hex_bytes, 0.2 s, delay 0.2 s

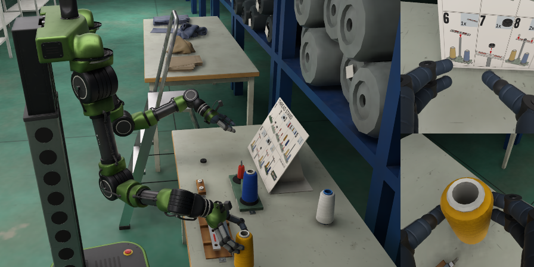R 117 933 1132, 70 58 -42, -51 0 -86, 49, tips 0 -32 145, 12 32 147, -12 35 146. L 132 913 1930, 82 58 5, 7 0 -100, 36, tips 0 27 146, 12 -26 146, -12 -26 147. Base. Camera 1802, -1 44 90, 100 2 0

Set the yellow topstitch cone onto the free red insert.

8A664E68D8D57FE761BAF800800800800800800800800800800800800800800800B73800800800800800800800800800800800800
